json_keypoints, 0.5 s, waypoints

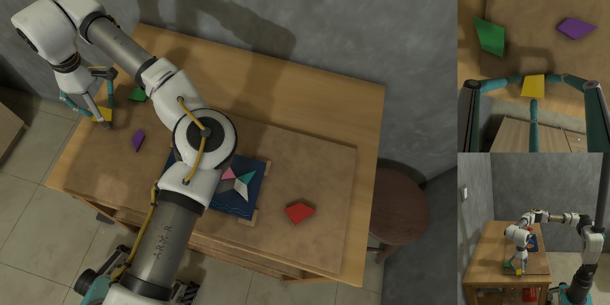R 530 178 27, 0 0 -100, -100 10 0, 55, tips 0 -34 199, 29 17 200, -29 17 200. Base. Camera 292 -288 734, 37 15 -92, 44 -90 3
{"arm": {"points": [529.9, 178.2, 146.7, 567.5, 174.8, 26.8, 492.5, 182.2, 26.7], "thumb": [0.0, -34.1, 199.5], "index": [29.4, 17.3, 199.5], "middle": [-29.5, 17.0, 199.8]}, "base": [0.0, 0.0, 0.000]}

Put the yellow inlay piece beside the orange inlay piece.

{"arm": {"points": [529.9, 178.2, 146.8, 554.3, 176.0, 26.9, 505.9, 180.8, 26.8], "thumb": [0.0, -26.3, 199.5], "index": [23.5, 13.4, 199.5], "middle": [-22.5, 12.6, 199.8]}, "base": [0.0, -0.1, 0.000]}
